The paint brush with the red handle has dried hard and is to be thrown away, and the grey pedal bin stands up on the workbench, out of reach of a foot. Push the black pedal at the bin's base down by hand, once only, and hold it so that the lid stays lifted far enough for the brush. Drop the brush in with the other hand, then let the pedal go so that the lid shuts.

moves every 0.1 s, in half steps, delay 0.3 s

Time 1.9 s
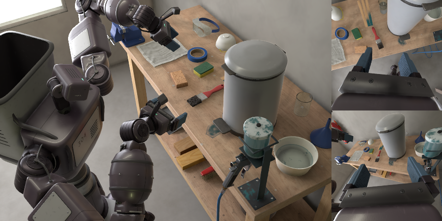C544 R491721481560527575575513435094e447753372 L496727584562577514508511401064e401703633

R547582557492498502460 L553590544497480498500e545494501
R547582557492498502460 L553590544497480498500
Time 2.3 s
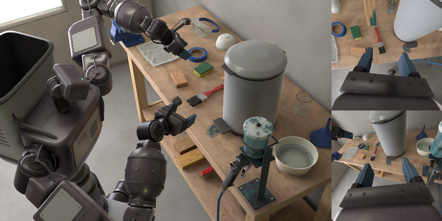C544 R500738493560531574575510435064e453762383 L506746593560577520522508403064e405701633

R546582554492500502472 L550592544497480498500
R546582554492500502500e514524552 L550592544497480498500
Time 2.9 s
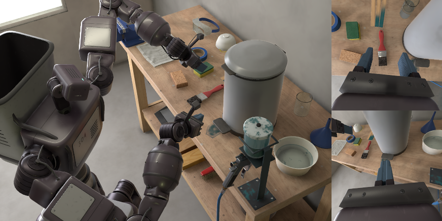C544 R515764511558539571576505435000e458772399 L521775607557576530542504409064e425703633

R540578552492498502500 L538574534498484496500
R536576547494498501500 L529564529498486496500
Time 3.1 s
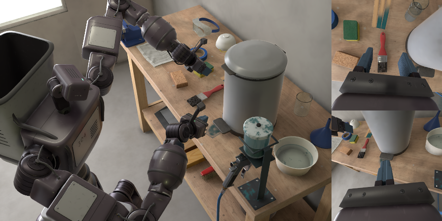C544 R520773517558541571577504436000e460774405 L526785611557575534548503412064e433706633

R536568540494500501500 L526554522499492497500
R529560533 L521542516
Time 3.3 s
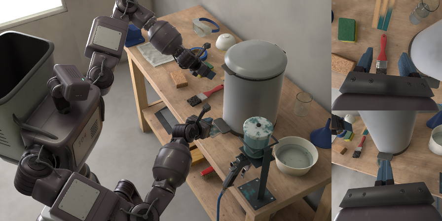C544 R524782522557543570577502436000e461776411 L531793615555575536553502415064e440709633

R522546529497500501500 L514530512
R517540521 L507520507
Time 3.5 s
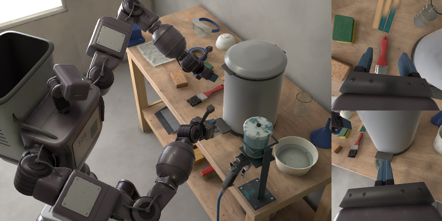C544 R528790527556545569577501436000e462778418 L534800618555575538557500418064e445712632

R513528516 L505512503
R510520511e503498514 L502506501
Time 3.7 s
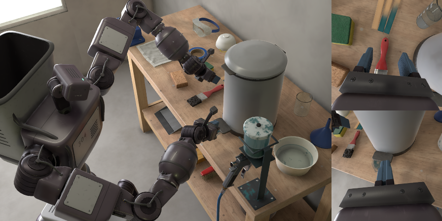C544 R531796531556546568577500436000e462779423 L536804619555574538557500418064e449715632

R506510506
hold
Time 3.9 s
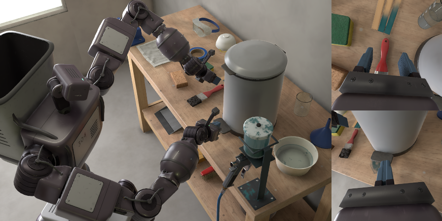C544 R533799533556547568577500436000e462780427 L536806620555574538557500418064e450716631

hold
hold
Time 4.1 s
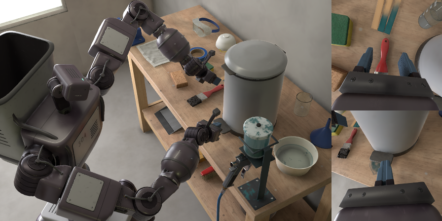C544 R534801534556547568577500436000e462780429 L536806620555574538557500418064e451716631

L510510507
L519522515
L524540518500498500500
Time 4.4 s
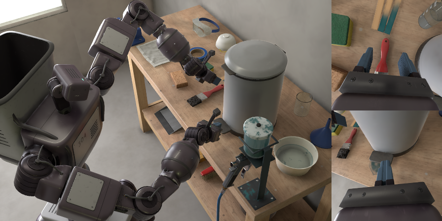C544 R534801534556547568577500436000e462780429 L536806620555574538557500418064e451716631

L524554518
L518556512
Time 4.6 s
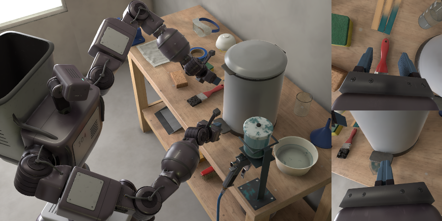C544 R534801534556547568577500436000e462780429 L537807620555574538557500418064e451717631

L511550509
L505540503
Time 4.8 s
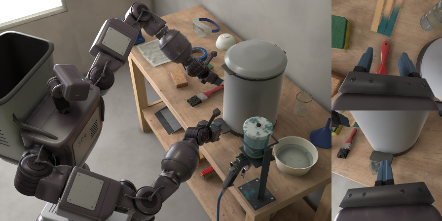C544 R534801534556547568577500436000e462780429 L540811623555574539557500418064e454719630

L502532501
L502522501
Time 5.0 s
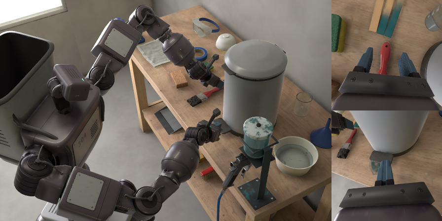C544 R534801534556547568577500436000e462780429 L542817624554574539558500418064e458723630

L500514500
hold
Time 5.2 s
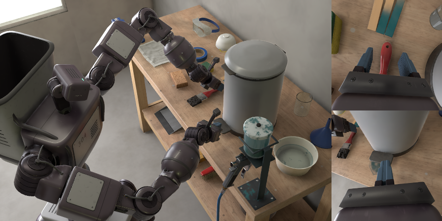C544 R534801534556547568577500436000e462780429 L542821625555574539558500418064e460725629

hold
L500500500500500500460
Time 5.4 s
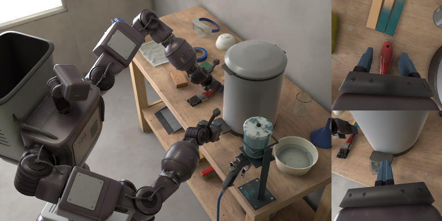C544 R534801534556547568577500436000e462780429 L543824625555574539558500418064e461727629

L500500500500500500460
L500500500500500500460
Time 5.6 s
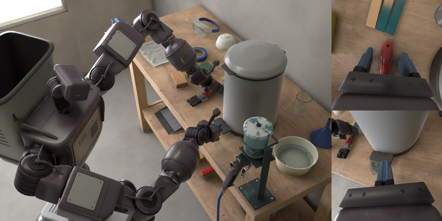C544 R534801534556547568577500436000e462780429 L542824625555574539558500418064e462727628

hold
L500500500500500500460
L500500500500500500460
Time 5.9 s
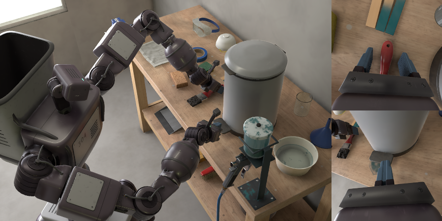C544 R534801534556547568577500436000e462780429 L543825625555574539557500418064e462727628

L500500500500500500468
hold
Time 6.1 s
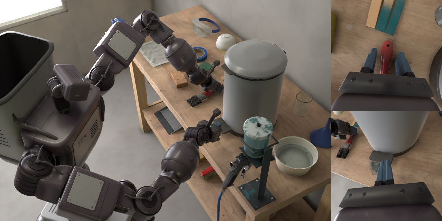C544 R534801534556547568577500436000e462780429 L542824625555574539558500418040e461727628

hold
hold
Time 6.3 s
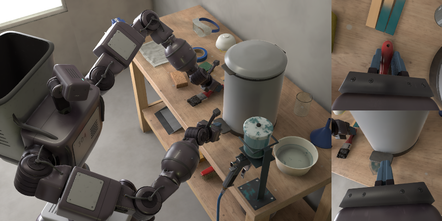C544 R534801534556547568577500436000e462780429 L542824625555574539558500418028e461727628

Re503492499
Re508478495
Re513468494
R502500504e514468500 L500498500
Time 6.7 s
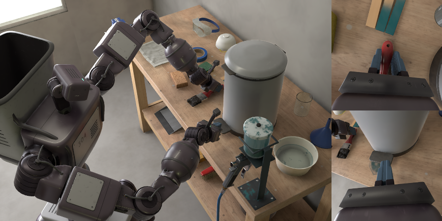C544 R534801534556547568577500436000e462780429 L542824625555574539558500418027e461727628

R512504515e511478517 L500488500500502500500
R522510529e508486539 L498472499499504497500
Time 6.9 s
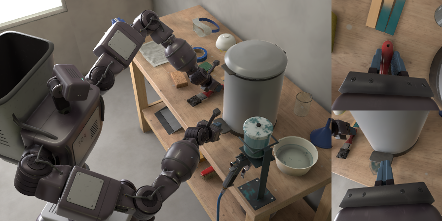C544 R534801534556547568577500436000e463778428 L543824625555574539558500418027e462727628

R530520541e506488561 L494444494502508494500
R530524546e502488570 L493420488504510491500
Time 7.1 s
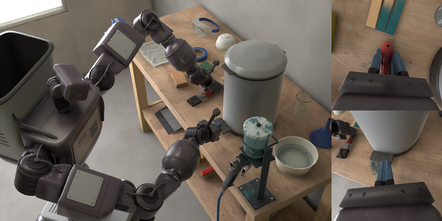C544 R534801534556547568577500436000e464775428 L542824625555574539558500418027e461727628

R523530534e497494560 L493402486505514489500
R515534521e496500543 L495396482505516489500
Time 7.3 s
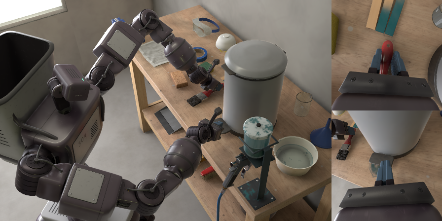C544 R536803537556547568577500436000e465773432 L542822625556574538556500417027e460725629

R506534509e496504524 L496394481506518487500
R502528504e498502513 L500394478505518484500
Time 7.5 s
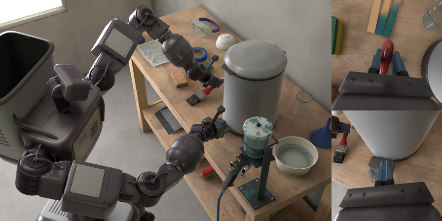C544 R540805542556547568577500436000e466772439 L542814623559571537553499415027e456721630

R503516499e499500504 L501426484505514489500
Re501500503 L502468494
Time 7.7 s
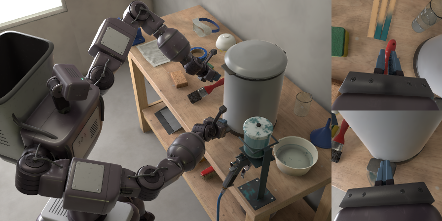C544 R541809544556547568577500436000e465771444 L541803622564568535548499412005e450716632

hold
hold
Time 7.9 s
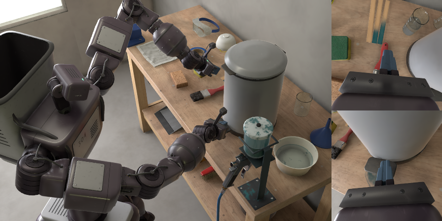C544 R542812545556547568577500436000e465772446 L541792619570564531542498409000e444711632

hold
R498498499
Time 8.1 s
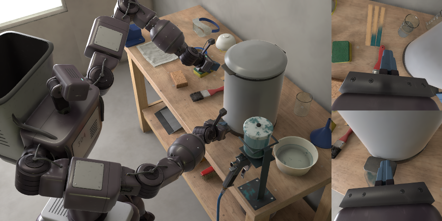C544 R542812545556547568577500436000e465772446 L541787618572562530540498408000e441710633

L500502500
hold
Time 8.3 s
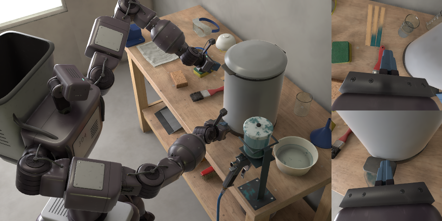C544 R542813545556547568577500436000e465772446 L541788619572562530540498408000e441710633

L500504500499500502540
L501512503498500503540
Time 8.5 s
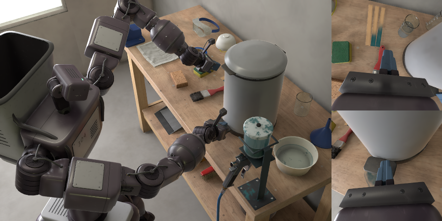C544 R542812545556547568577500436000e465772446 L541788619572562530540498408000e441710633

L506530506498502506540
L508550510497504512540
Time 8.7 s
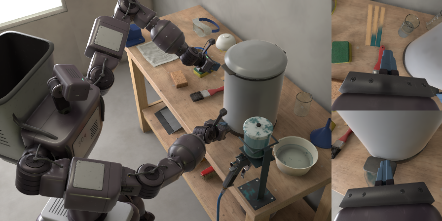C544 R542812545556547568577500436000e465772446 L541788619572562530540498408000e442710633

L508560510496504514540
L505558510496504514540
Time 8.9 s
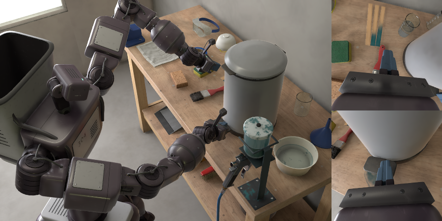C544 R542812545556547568577500436000e465772446 L541789619572563530540498408000e442710633

L503550507497504512536
L502540504498502511500
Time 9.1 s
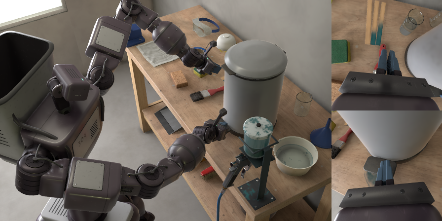C544 R542812545556547568577500436000e465772446 L542794620569566528539499408014e445712632

L502530501497502508500
L501518503
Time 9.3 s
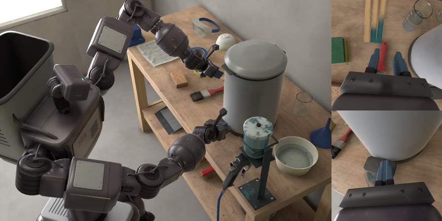C544 R542812545556547568577500436000e465772446 L543800621566570526537499407042e447714632

L499510502
hold
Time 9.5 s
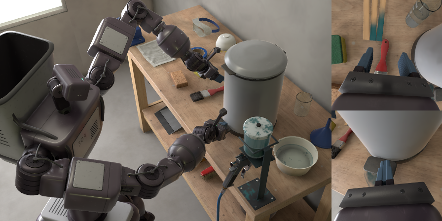C544 R542812545556547568577500436000e465772446 L543804621564573525536500407064e450716632

hold
hold
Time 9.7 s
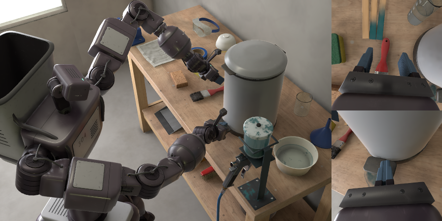C544 R542812545556547568577500436000e465772446 L543807622563574524536500407064e451717631

L512508503
L523522508
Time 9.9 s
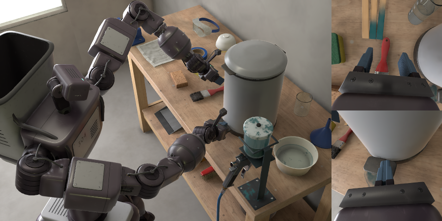C544 R542812545556547568577500436000e465772446 L543807622563574524536500407064e451717631

L531540511
L530554512
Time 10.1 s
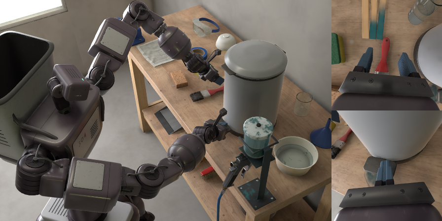C544 R542812545556547568577500436000e465772446 L543807622563574524536500407064e451717631

L523556508
L513552506
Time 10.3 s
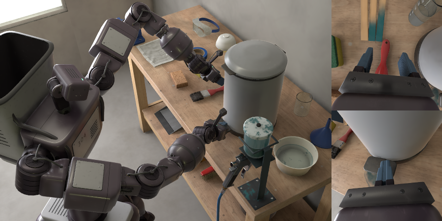C544 R542812545556547568577500436000e465772446 L546810623563574524536500407064e453719631

L508540503
L503532502
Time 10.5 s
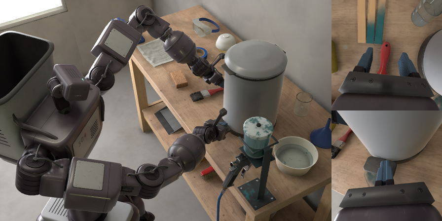C544 R542812545556547568577500436000e465772446 L549816624563574524536500407064e457722630

L503522499
L500514500
